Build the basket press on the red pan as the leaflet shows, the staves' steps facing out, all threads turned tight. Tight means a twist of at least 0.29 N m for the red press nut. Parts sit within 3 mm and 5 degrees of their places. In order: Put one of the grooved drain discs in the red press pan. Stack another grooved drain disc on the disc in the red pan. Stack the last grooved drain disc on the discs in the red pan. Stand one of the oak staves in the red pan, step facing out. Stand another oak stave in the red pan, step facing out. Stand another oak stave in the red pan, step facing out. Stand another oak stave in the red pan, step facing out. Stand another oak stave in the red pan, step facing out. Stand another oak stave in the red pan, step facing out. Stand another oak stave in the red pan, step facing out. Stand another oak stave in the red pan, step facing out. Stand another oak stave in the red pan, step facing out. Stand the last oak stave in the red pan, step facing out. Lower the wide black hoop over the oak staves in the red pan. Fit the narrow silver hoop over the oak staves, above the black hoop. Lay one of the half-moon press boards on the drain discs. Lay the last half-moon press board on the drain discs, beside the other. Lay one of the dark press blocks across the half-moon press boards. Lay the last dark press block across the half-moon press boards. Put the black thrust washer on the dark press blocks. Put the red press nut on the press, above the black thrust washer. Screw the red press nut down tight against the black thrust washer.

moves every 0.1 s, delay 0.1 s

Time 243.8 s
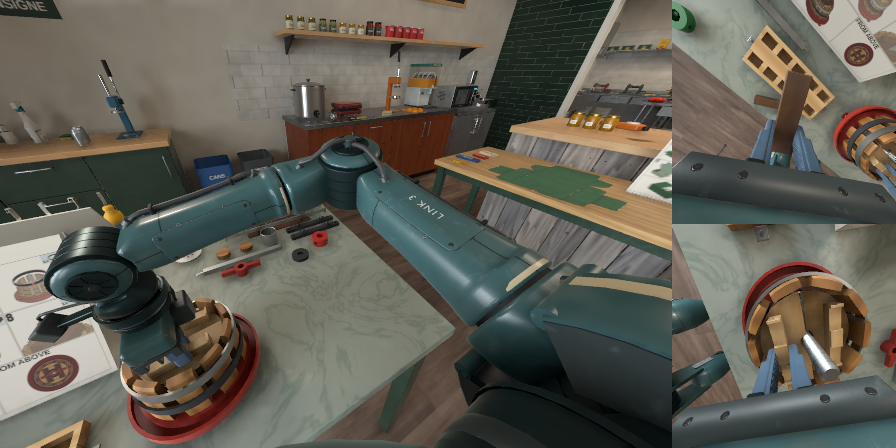C534 R439593296499600506445495583015e507528326 L377570243500600500550500587025e379537172

R499497500496503499500
hold
hold
hold
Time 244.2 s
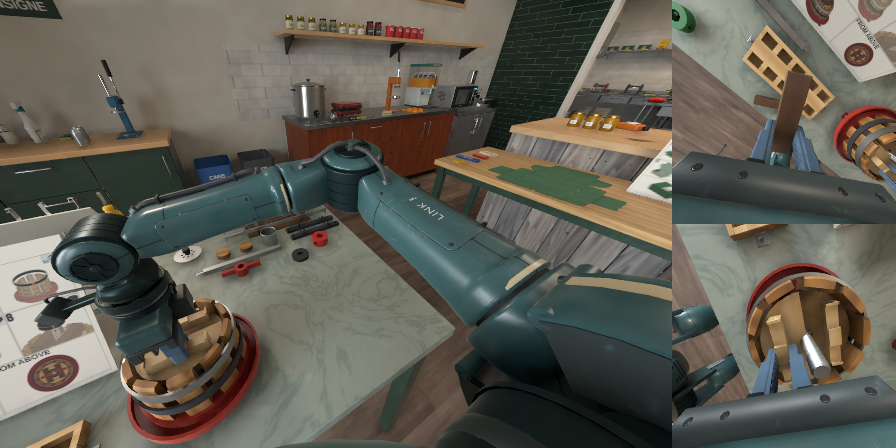C534 R439592296500600499450501586015e507530326 L377570243500600500550500587025e379537172

hold
R500501499
R500504499
R500505499
R500505499
R500505500
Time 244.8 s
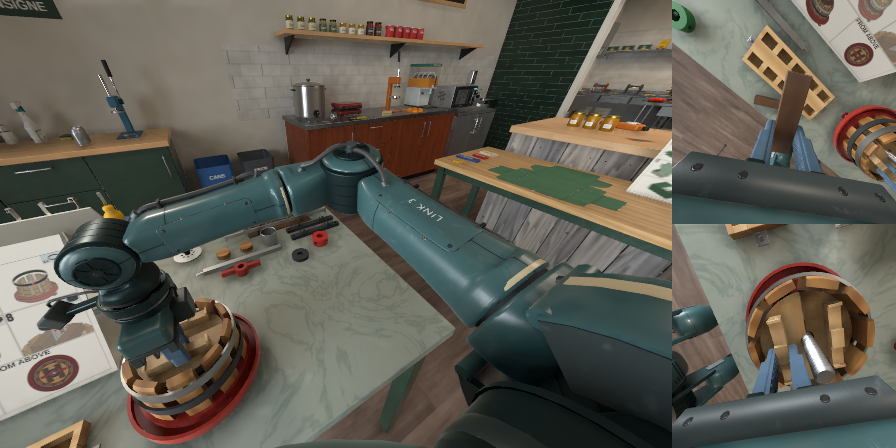C534 R439594296500600499449500586015e507530326 L377570243500600500550500587025e379537172

R500506500
R500506500
R500505500
R500505500
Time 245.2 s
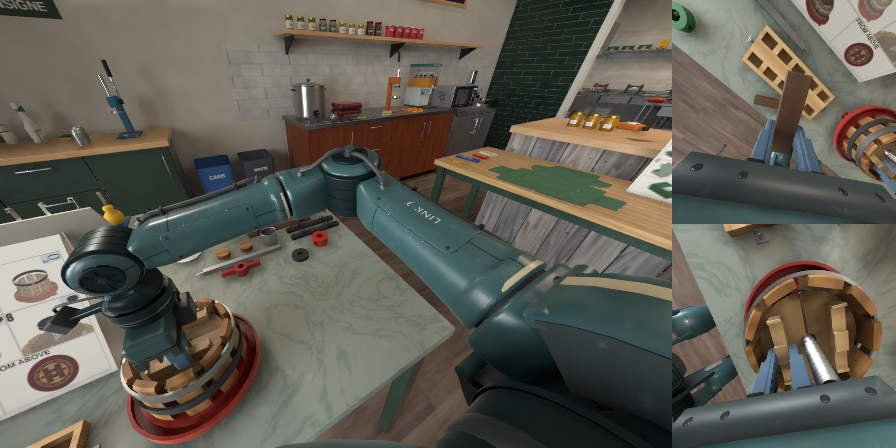C534 R439596296500600500449500586015e507532326 L377570243500600500550500587025e379537172

R500505500
R500504500
hold
R500500500
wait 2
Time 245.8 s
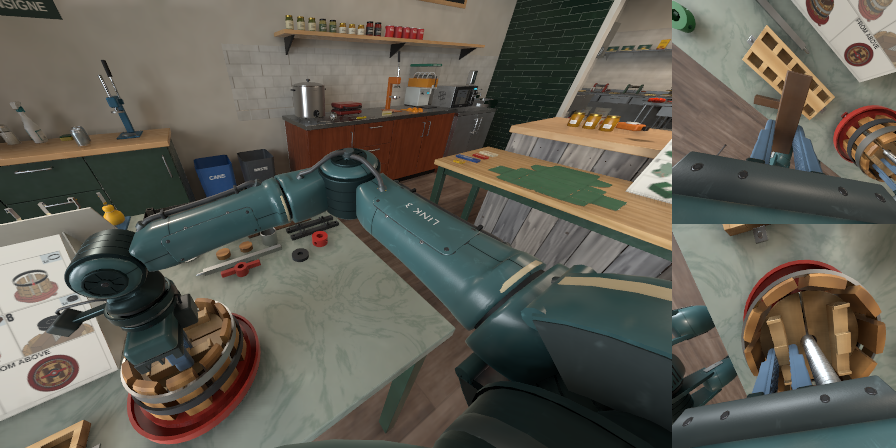C534 R439597296500600499449501586015e507533326 L377570243500600500550500587025e379537172

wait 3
R500500500500500500510
R501500500500500500506
hold
hold
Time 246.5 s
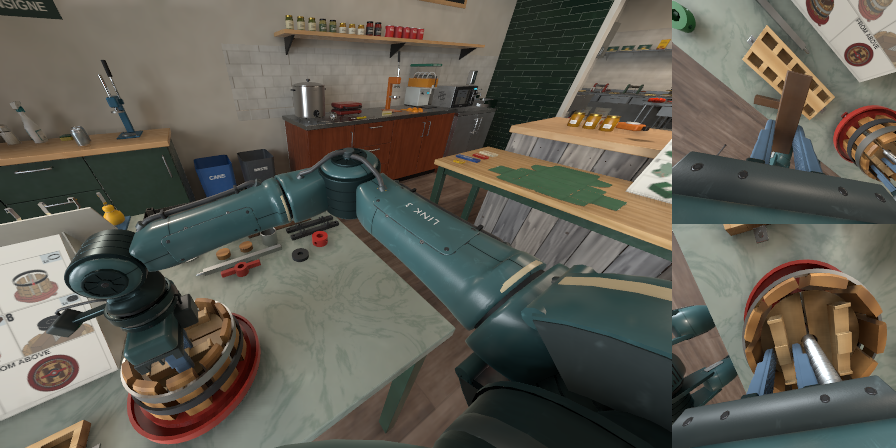C534 R439597296500600500449500586022e507533327 L377570243500600500550500587025e379537172

R499496500
R500488499
R501483498
R502482497
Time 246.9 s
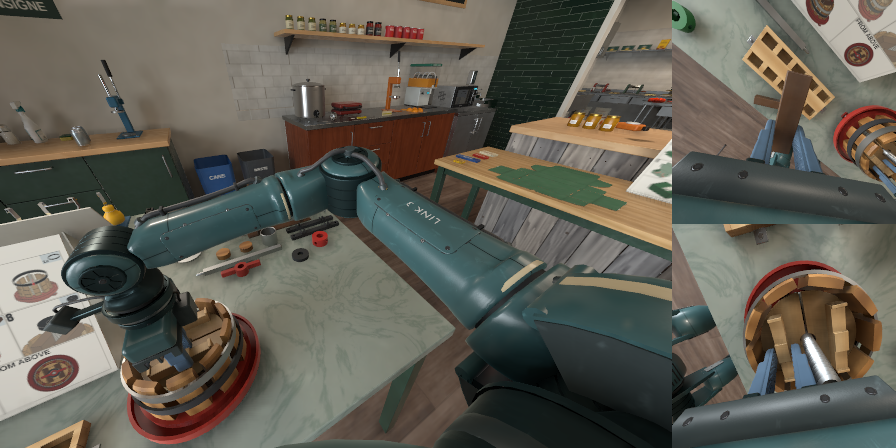C534 R439595296500600499449500586021e507532326 L377570243500600500550500587025e379537172

R502486497
R501493498
R501498499
hold
